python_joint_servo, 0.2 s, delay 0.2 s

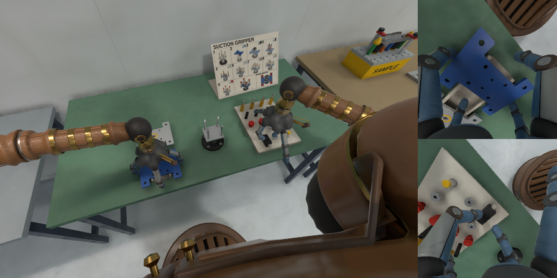R joints 95 72 -102 128 68 -92 -52, 448 -462 82, 0 0 -100, 6 100 0, 38, tips 0 -29 179, 146 0 158, 0 29 179, -146 0 158. L joints 36 79 -111 122 -111 79 -93, 497 64 35, 0 0 -100, -100 5 0, 157, tips 0 89 179, 98 0 178, 0 -88 179, -95 0 178. Torso joints 358. Camera 102 -27 770, 52 -20 -83, -35 -94 0
right.servo_j([1.659, 1.252, -1.785, 2.240, 1.188, -1.605, -0.904])
right.gripper.move(0.038)
right.move_thumb(0.000, -0.029, 0.179)
right.move_index(0.146, 0.000, 0.158)
right.move_middle(0.000, 0.029, 0.179)
right.move_ring(-0.146, 0.000, 0.158)
left.servo_j([0.629, 1.380, -1.940, 2.130, -1.939, 1.371, -1.620])
left.gripper.move(0.157)
left.move_thumb(0.000, 0.089, 0.179)
left.move_index(0.098, 0.000, 0.178)
left.move_middle(0.000, -0.088, 0.179)
left.move_ring(-0.095, 0.000, 0.178)
torso.move(0.358)

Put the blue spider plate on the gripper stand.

right.gripper.move(0.037)
right.move_thumb(0.000, -0.028, 0.179)
right.move_index(0.146, 0.000, 0.157)
right.move_ring(-0.146, 0.000, 0.157)
left.servo_j([0.630, 1.381, -1.939, 2.131, -1.939, 1.371, -1.620])
left.gripper.move(0.130)
left.move_thumb(0.000, 0.080, 0.179)
left.move_index(0.098, 0.000, 0.179)
left.move_middle(0.000, -0.068, 0.179)
left.move_ring(-0.096, 0.000, 0.178)
